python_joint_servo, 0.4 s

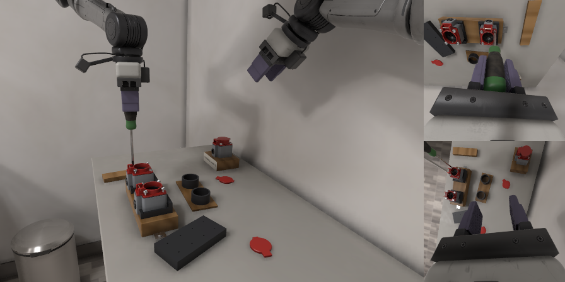R joints -19 37 -16 132 50 -62 -34, 294 -176 346, 29 60 -74, 91 -42 1, 50. L joints 58 31 -128 126 32 -70 -119, 200 130 252, 0 -1 -100, 81 58 0, 29. Torso joints 692. Base. Camera -353 -271 372, 91 30 -30, 33 -94 4
right.servo_j([-0.337, 0.653, -0.276, 2.301, 0.868, -1.088, -0.594])
right.gripper.move(0.050)
left.servo_j([1.017, 0.545, -2.231, 2.198, 0.562, -1.226, -2.073])
left.gripper.move(0.029)
torso.move(0.692)
base.move(0.000, 0.000, 0.000)

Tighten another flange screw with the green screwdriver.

right.servo_j([-0.336, 0.653, -0.276, 2.301, 0.869, -1.088, -0.594])
left.servo_j([0.835, 0.641, -2.002, 2.220, 0.533, -1.353, -1.496])
left.gripper.move(0.000)
